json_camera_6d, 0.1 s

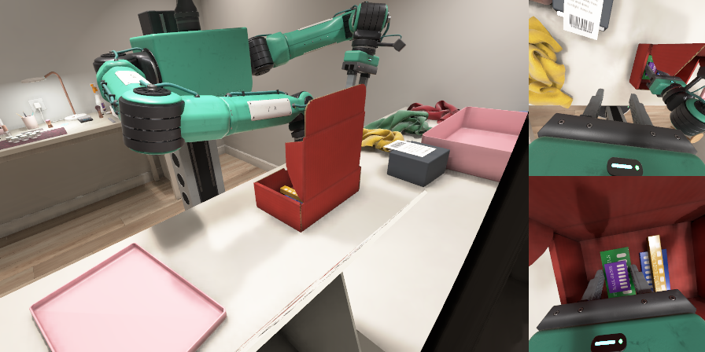R 149 18 739, 31 93 20, -74 36 -56, 49. L 261 -225 785, -11 95 31, -75 13 -65, 48. Base. Camera 1184, -9 -88 -46
{"right": {"position": [0.149, 0.018, 0.739], "rotation": [0.596, -0.026, -0.803, -0.743, 0.362, -0.563], "gripper": 0.049}, "left": {"position": [0.261, -0.225, 0.785], "rotation": [0.658, 0.300, -0.691, -0.746, 0.129, -0.654], "gripper": 0.048}, "base": [0.000, 0.000, 0.000]}

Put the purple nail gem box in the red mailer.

{"right": {"position": [0.149, 0.017, 0.739], "rotation": [0.596, -0.026, -0.803, -0.743, 0.363, -0.563], "gripper": 0.050}, "left": {"position": [0.261, -0.225, 0.785], "rotation": [0.658, 0.300, -0.691, -0.746, 0.131, -0.653], "gripper": 0.044}, "base": [0.000, 0.000, 0.000]}
